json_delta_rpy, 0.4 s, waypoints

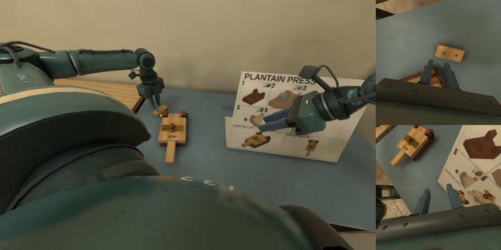R 436 48 188, -6 59 -80, 100 7 -2, 38. L 341 490 80, 1 1 -100, 99 11 1, 24. Base. Head 42 48. Camera 88 53 465, 50 45 -74, 67 -74 0

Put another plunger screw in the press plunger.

{"right": {"position": {"x": -0.1, "y": -0.1, "z": 0.0}}, "left": {"position": {"x": 8.5, "y": 18.6, "z": -16.9}, "rotation": {"roll": 0.3, "pitch": -0.4, "yaw": 3.0}}, "base": {"forward": -0.1, "left": 0.0, "turn_left": 0.0}}
